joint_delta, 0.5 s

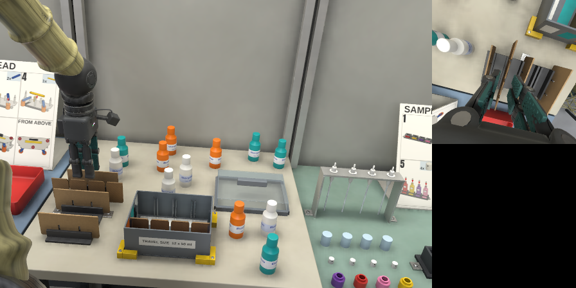R joints 139 -10 -23 110 37 -39 71, 693 -347 105, 1 -1 -100, -92 38 -1, 26. Torso joints 592. Camera -192 -316 639, 81 -34 -47, -35 -93 7

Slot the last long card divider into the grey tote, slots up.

R490506504500503510496500
